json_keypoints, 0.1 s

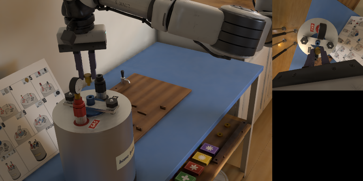R 658 331 365, -1 -1 -100, 89 45 -1, 19. Base. Camera 215 1001 776, 36 -78 -51, -92 -39 -5
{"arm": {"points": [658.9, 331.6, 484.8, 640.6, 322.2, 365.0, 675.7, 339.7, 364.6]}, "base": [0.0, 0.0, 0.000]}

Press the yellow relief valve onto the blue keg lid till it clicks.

{"arm": {"points": [657.0, 334.7, 465.8, 647.2, 329.9, 345.9, 665.1, 338.9, 345.7]}, "base": [-0.2, 0.1, 0.000]}
